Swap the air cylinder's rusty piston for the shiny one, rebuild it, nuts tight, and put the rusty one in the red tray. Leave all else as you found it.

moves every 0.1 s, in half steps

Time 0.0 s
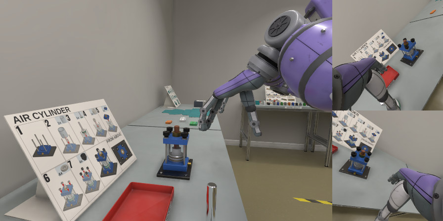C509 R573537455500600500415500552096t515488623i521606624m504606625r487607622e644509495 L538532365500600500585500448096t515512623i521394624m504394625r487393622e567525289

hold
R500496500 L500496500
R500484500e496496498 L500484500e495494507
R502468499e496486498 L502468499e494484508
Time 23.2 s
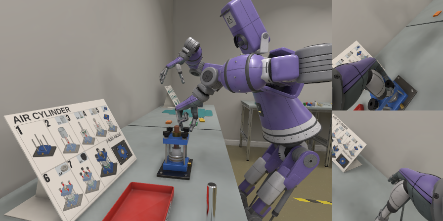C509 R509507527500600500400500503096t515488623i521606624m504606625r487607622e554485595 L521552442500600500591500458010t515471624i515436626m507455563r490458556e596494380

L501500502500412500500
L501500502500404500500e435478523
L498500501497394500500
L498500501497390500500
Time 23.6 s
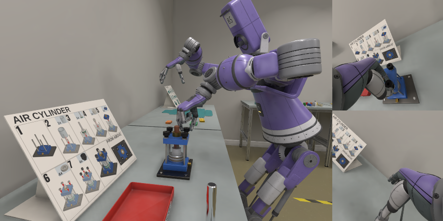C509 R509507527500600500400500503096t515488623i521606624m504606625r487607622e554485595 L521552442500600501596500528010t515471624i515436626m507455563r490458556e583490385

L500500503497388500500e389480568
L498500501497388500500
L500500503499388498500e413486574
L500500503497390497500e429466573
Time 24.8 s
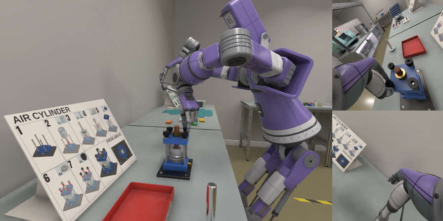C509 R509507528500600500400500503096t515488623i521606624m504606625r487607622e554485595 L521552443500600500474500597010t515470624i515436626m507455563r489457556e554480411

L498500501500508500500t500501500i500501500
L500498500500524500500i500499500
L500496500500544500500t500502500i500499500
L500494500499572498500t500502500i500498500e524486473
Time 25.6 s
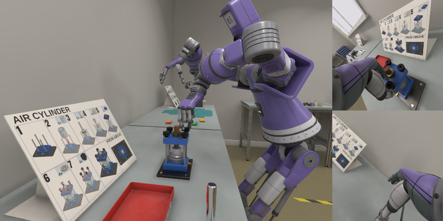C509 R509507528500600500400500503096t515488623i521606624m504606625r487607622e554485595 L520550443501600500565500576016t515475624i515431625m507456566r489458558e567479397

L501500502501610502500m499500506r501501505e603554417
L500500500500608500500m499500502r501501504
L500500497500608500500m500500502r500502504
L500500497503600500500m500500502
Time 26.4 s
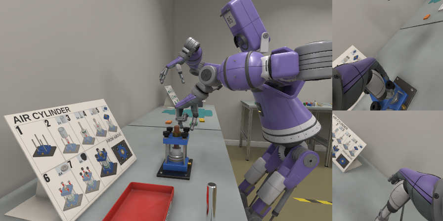C509 R509507528500600500400500503096t515488623i521606624m504606625r487607622e554484596 L521550443500600499577499436017t515475624i515431625m506457574r490460566e596492380

L499500498503580500500
L499498498502586499500e464500513
L500500500500590500500
L500500500500600500500
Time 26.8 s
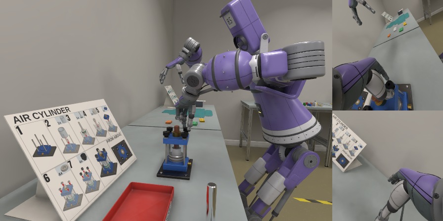C509 R509507528500600500400500503096t515488623i521606624m504606625r487607622e554485595 L521550442500600499522500402017t515475624i515431625m506457574r490460566e588492383

L498498501500606500500
L498500501500610497500
L498502501499614498500e408494559
L500502500499612498500
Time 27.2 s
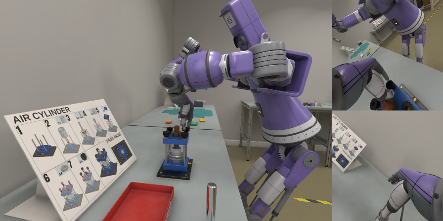C509 R509507527500600500400500503096t515488623i521606624m504606625r487607622e554484595 L520550443499600501442500418017t515475624i515431625m506457574r490460566e570491392

L500502500499612498500e426488565
L500506500497612500500
L500506500497610500500e445490559
L502508499497588500500
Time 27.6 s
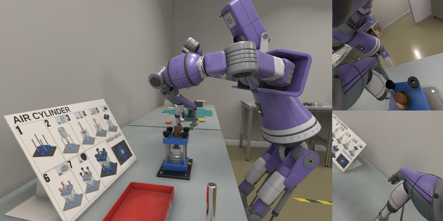C509 R509507528500600500400500503096t515488623i521606624m504606625r487607622e554485595 L521551443500600501401501486017t515475624i515431625m506457574r490460566e556490405

L500504497497562500500
L499500498497532500500
L500502500
hold
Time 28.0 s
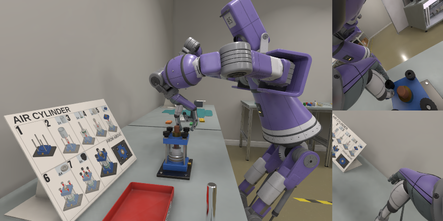C509 R509507528500600500400500503096t515488623i521606624m504606625r487607622e554485595 L521552443500600500400500506017t515475624i515431625m506457574r490460566e554489408

hold
Lt500498500i500502500
Lt500495500i500507500
Li500509500
Lt500496500i500504500
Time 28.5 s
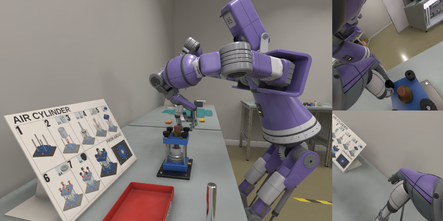C509 R509507527500600500400500503096t515488623i521606624m504606625r487607622e554485595 L521552443500600500400500506011t515472624i515435626m506457574r490460566e554489408

Lt500499500i500499500
Lt500497499i500505499m500500499
Lt500492498i501510498m500500497r500499498
Lt501489497i502513496r501500497
L500500500500498500500m500500497
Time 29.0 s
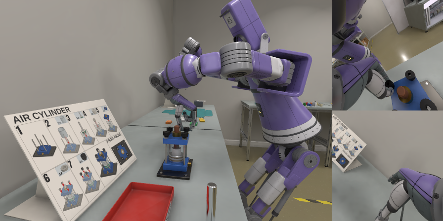C509 R509507528500600500400500503096t515488623i521606624m504606625r487607622e554485595 L521552443500600500400500506009t515470624i515437625m507457572r490460563e554489408

L498500501500478500500t501489497i502513496m500500497r500500497e506494495
L498500501500454500500m500500497r500500497
L499500498500426500500m500500497r500500497
L500500500500402500500m500500497r500499497e541506453
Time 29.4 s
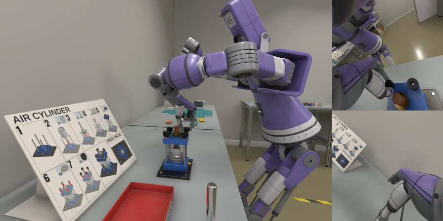C509 R509507528500600500400500503096t515488623i521606624m504606625r487607622e554484595 L521552443500600500407500463008t515470624i515437625m507456568r490460560e557490405

L500500500500392500500
L499500498501390502500m500500497r500499498
L499500498501388502500e578500437
L500500500500388500500m500499498r500499498
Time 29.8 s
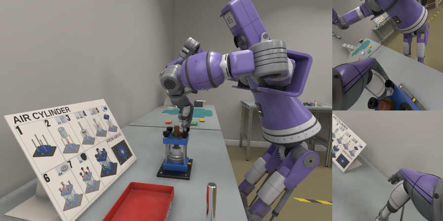C509 R509507528500600500400500503096t515488623i521606624m504606625r487607622e554485596 L521552443500600499465499406008t515470624i515437625m507456564r490459557e571491392

L500500500500388500500
L499500498501388502500
L499500498501398502500
L500500500501408502500
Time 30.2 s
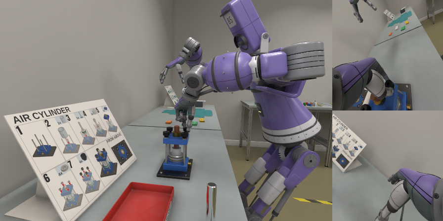C509 R510507528500600500400500503096t515488623i521606624m504606625r487607622e554484595 L521552443501600499542499409009t515470624i515437625m507455564r490458556e588493383

L500500500500414503500
L500500500501418502500
L500500500501420502500
L500500500500418500500
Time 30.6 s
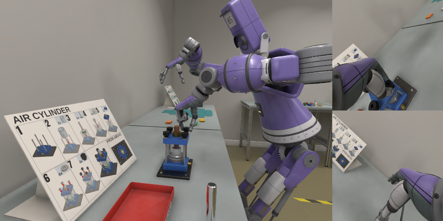C509 R509507528500600500400500503096t515488623i521606624m504606625r487607622e554484595 L521552443500600500587500451009t514470624i515437625m507455564r490458556e596494380

L500500500500416500500
L500500500500414500500e463482509
L500500500500404500500
L500500500500398500500
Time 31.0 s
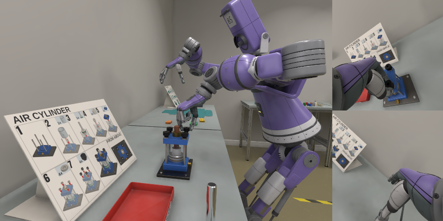C509 R509507527500600500400500503096t515488623i521606624m504606625r487607622e554484595 L520551443500600501600500508009t514470624i515437625m507455564r490458556e589492383

L500500500499394498500
L500500500499388498500e389474568
L500500500497386500500t503488497i502512497m500499499r500499500
L500500500496386498500e409490575
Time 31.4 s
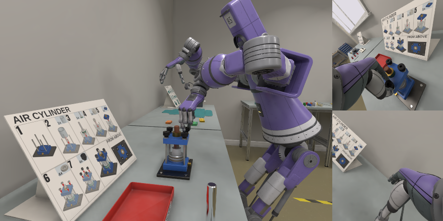C509 R509507528500600500400500503096t515488623i521606624m504606625r487607622e554485595 L520551442499600501562500579009t514471624i515438625m507455563r490457556e568488395

L501500502497390497500e426470576
L501500502500392497500e443454571
Re501500502 L500500503499412498500e464460556
L498500501499436498500e476478540
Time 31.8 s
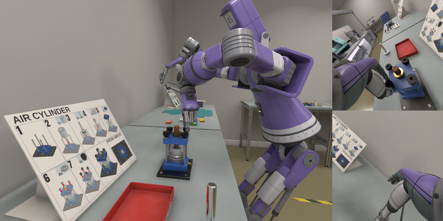C509 R509507528500600500400500503096t515488623i521606624m504606625r487607622e554484595 L521551442499600500484500599009t514470624i516437626m507455563r490457556e555480409

L500500500500464497500
hold
hold
Lt504488497
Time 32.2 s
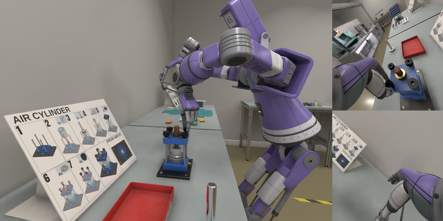C509 R509507528500600500400500503096t515488623i521606624m504606625r487607622e554485595 L521551442500600500474500597009t514470624i516437626m507455563r490457556e554480411

Lt504491498i501509497
Lt501496499i500504499
L498500501500504500500t499500500i500499500
L498498501500522500500t499501500i500499500
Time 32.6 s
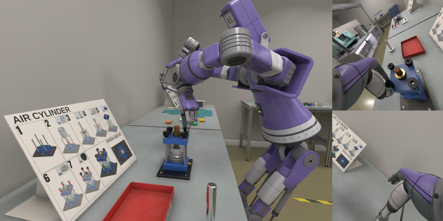C509 R509507527500600500400500503096t515488623i521606624m504606625r487607622e554485595 L520551443500600500478500597011t514471624i515435626m507455563r490457556e554479411

L500496500500542500500t500502500i500499500
L502494499500570500500t500503500i500499500e524486476
L500492500500596500500t500504500i500495500m500500501r500500501
L500494500500608500500t500504500m500502504r500502505
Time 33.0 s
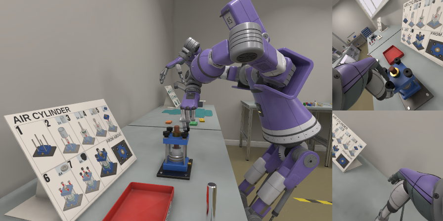C509 R509507528500600500400500503096t515488623i521606624m504606625r487607622e554485595 L520550443500600500536500593017t514475624i515432626m507455563r490457557e560477405

L502498499502610499500t501501500i500498499m500501506r500501505
L503500500502612499500m499500506r500501505
L501500502501612502500m499500506r500501505
L500500500501606502500m500500502e605558429
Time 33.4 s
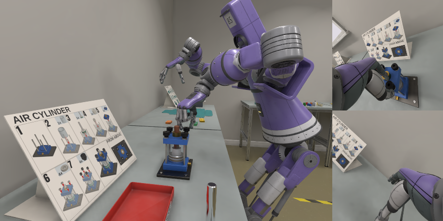C509 R509507527500600500400500503096t515488623i521606624m504606625r487607622e554485595 L521550443501600500594500535017t515475624i515431625m506456571r490459564e578483389

L502500499503604500500m500500502r500501503
L500502497503600500500m500500502
L499500498501590502500
L499500498501584502500m500500502
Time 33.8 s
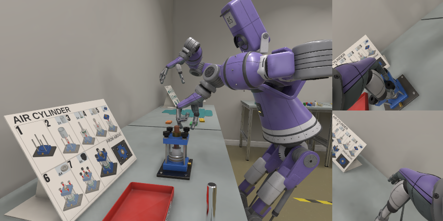C509 R509507527500600500400500503096t515488623i521606624m504606625r487607622e554485595 L521550443500600499593500464017t515475624i515431625m506456573r490460566e595492381

L499500498503582500500
L497500497502580499500
L497500497502582499500
L497500500502584499500
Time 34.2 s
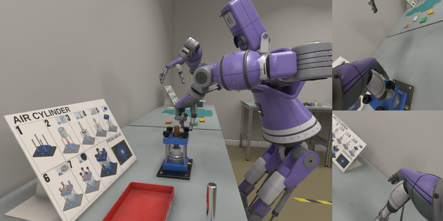C509 R509507527500600500400500503096t515488623i521606624m504606625r487607622e554485595 L521550442500600499555499416017t515475624i515431625m506456574r490460566e594492381

L500500500502586499500
L500500500500598500500
L500500500500606500500
L498500501500612500500
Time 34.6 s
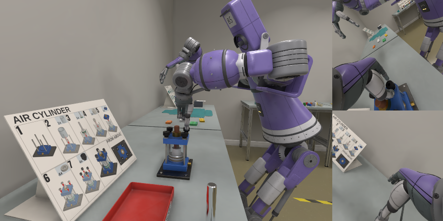C509 R509507527500600500400500503096t515488623i521606624m504606625r487607622e554485595 L521550442500600500483500401017t515475624i515431625m506456574r490460566e580491386

L498502501500612500500
L500502500499612498500e414496562
L500502500499612498500e421488567
L500502500497612500500e436482564
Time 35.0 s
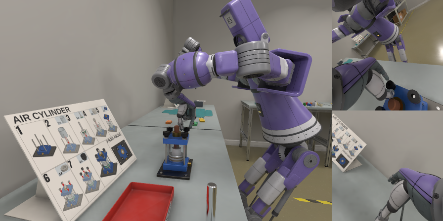C509 R509507527500600500400500503096t515488623i521606624m504606625r487607622e554485595 L520550443500600502415501448017t515475624i515431625m506456574r490460566e562490399

L500506500496610501500
L499508498497588500500
L499506498497562500500
L500504497497534500500e489492515
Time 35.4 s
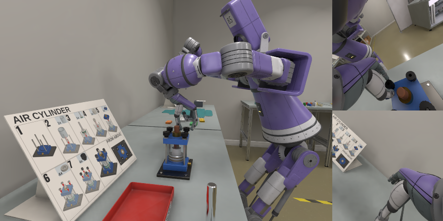C509 R509507528500600500400500503096t515488623i521606624m504606625r487607622e554485595 L520551443501600501400500501017t515475624i515431625m506456574r490460566e554490408

L500502500498512501500
L500500500498502501500
hold
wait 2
Lt500495500i500504500
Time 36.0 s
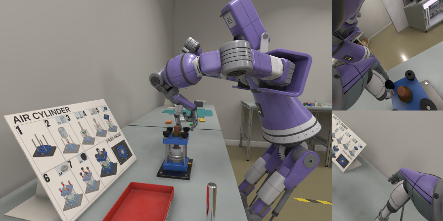C509 R509507527500600500400500503096t515488623i521606624m504606625r487607622e554485595 L521551442500600500400500506017t515475624i515431625m506456574r490460566e554488409

Li500509500
Lt500495500i500504500
Lt500498500i500499500
Lt500496499i500504499
Lt501492498i501509498m500500497r500500497
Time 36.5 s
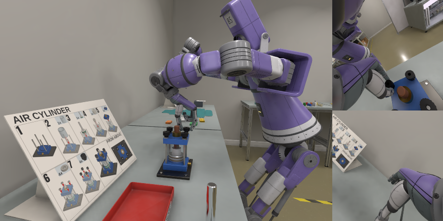C509 R509507528500600500400500503096t515488623i521606624m504606625r487607622e554485595 L520551443500600500400500506011t515471625i515434625m506456574r490460566e554488409

Lt501489497i502512497
Lm500500497r500500497
L500500500500490500500t500489497i501512497m500500497r500500497
L500500500500470500500m500500497r500500497
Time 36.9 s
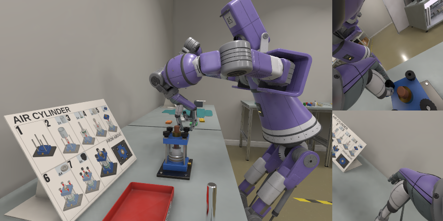C509 R509507528500600500400500503096t515488623i521606624m504606625r487607622e554485595 L521551443500600500400500505010t516470624i516435625m506456571r490460563e554489408

L500500500500442500500m500500497r500500497
L500500500500414500500e529506464
L500500500501396502500t503489497m500500497r500499497
L500498500501392502500e562502440
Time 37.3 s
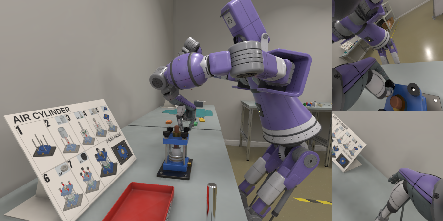C509 R509507528500600500400500503096t515488623i521606624m504606625r487607622e554485595 L521551443500600499416500446009t514470624i515436625m507456567r490459559e561490401

L500500500500390500500m500500497
L500500500500388500500t502489497m500500497r500499499
L500500500501390502500e587506442
L499500498501388502500
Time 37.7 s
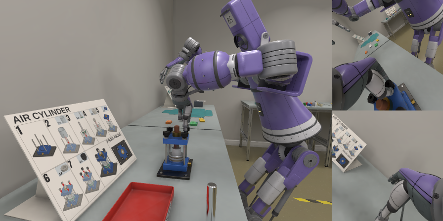C509 R509507527500600500400500503096t515488623i521606624m504606625r487607622e554485595 L521551443500600499474499403009t515470624i515436625m507456563r490458557e577491388

L502500499501396502500m500499500r500499499
L500500500501406502500
L500500500501414502500
L500500500501416502500
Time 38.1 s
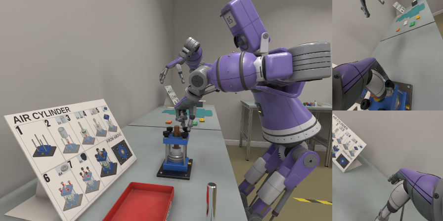C509 R509507528500600500400500503096t515488623i521606624m504606625r487607622e554485595 L520551442500600499548499412009t514470624i515437625m507455563r490457556e593493381

L500500500500420500500
L500500500500418500500
L500500500500418500500
L500500500500416500500e476490506
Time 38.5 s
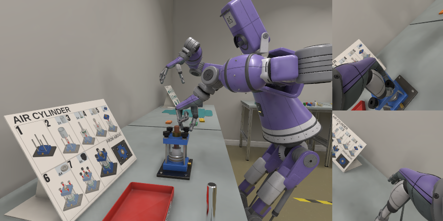C509 R509507528500600500400500503096t515488623i521606624m504606625r487607622e554485595 L521551442500600500590500456009t514470624i515436625m507455563r490457556e596494380

L500500500500410500500
L500500500500402500500
L498500501500394500500e405470541
L498500501499392498500
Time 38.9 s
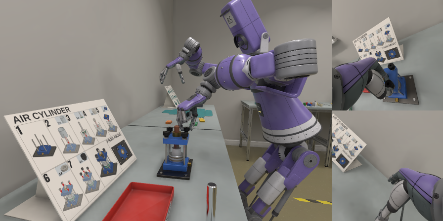C509 R509507527500600500400500503096t515488623i521606624m504606625r487607622e554485595 L521551443500600502594500535009t513470624i515436625m507455563r490457556e582490386

L500500500496390498500t504489497
L500500500496388498500e403486572
L498500501497388497500e417480573
L498500501497390497500e433460572
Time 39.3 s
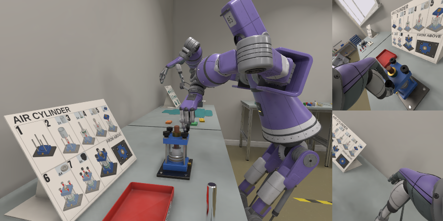C509 R509507528500600500400500503096t515488623i521606624m504606625r487607622e554484595 L520551443499600501536499593010t515470624i515437625m507455563r490457556e562486400

L500500500497398497500e449458566
Re500498500 L500498500499420498500e468464549
L500500500499448498500
L500500500499474498500
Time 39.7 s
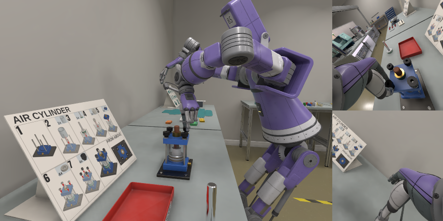C509 R509507528500600500400500503096t515488623i521606624m504606625r487607622e554485595 L521551443499600500478500597010t515470624i515436625m507455563r490457556e555479410

hold
hold
hold
L500496500
